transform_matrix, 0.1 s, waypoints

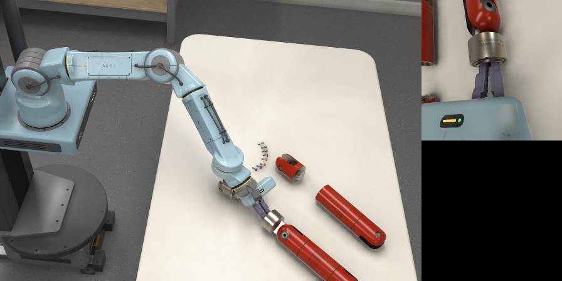R 789 -306 31, 65 -50 -57, -69 -71 -17, 7. Base. Camera 627 -1206 1317, -1 67 -74, 99 8 6
matrix: 0.317 -0.687 0.654 0.789 -0.506 -0.706 -0.496 -0.306 0.802 -0.174 -0.572 0.031; gripper: 0.007
base: 0.000 0.000 0.000

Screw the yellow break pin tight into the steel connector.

matrix: 0.632 -0.633 0.446 0.791 -0.169 -0.675 -0.719 -0.306 0.756 0.379 -0.533 0.034
